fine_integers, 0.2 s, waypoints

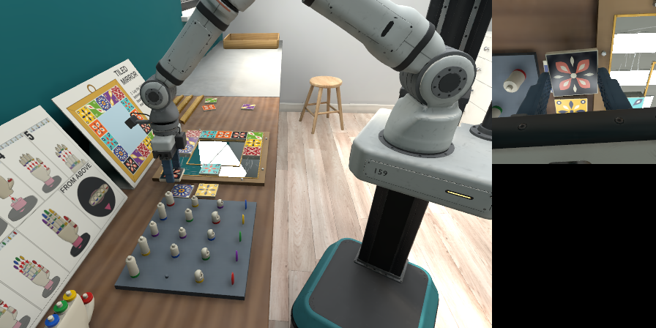R 385 -520 59, 0 0 -100, -85 -53 0, 55. Base. Camera 822 42 502, -69 -50 -53, -57 82 -3
38521,-51988,5934,-27427,15298,-31,5493,0,0,0

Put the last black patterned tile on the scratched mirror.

34056,-48854,5891,-27296,15551,101,4704,19,-1,-5
